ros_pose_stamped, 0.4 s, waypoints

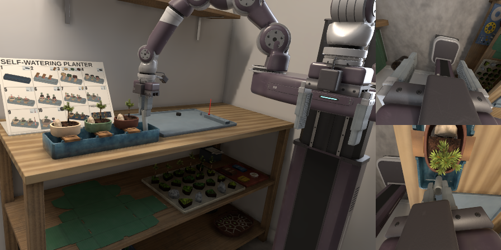R 335 -529 111, 1 1 -100, 25 -97 -1, 19. L 379 167 251, 0 0 -100, 0 -100 0, 94. Base. Camera 928 373 380, -65 -71 -27, -75 65 10
right_pose: {position: {x: 0.3352, y: -0.5290, z: 0.1112}, orientation: {x: -0.992, y: -0.129, z: -0.006, w: 0.003}}
right_gripper: {position: 0.0188}
left_pose: {position: {x: 0.3786, y: 0.1666, z: 0.2512}, orientation: {x: -1.000, y: 0.000, z: 0.001, w: 0.001}}
left_gripper: {position: 0.0940}
base: {forward: 0.0000, left: 0.0000, turn_left: 0.000}

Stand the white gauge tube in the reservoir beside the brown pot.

right_pose: {position: {x: 0.3379, y: -0.5278, z: 0.1050}, orientation: {x: -0.992, y: -0.128, z: -0.010, w: 0.001}}
right_gripper: {position: 0.0128}
left_pose: {position: {x: 0.3784, y: 0.1667, z: 0.2513}, orientation: {x: -1.000, y: 0.000, z: 0.000, w: 0.001}}
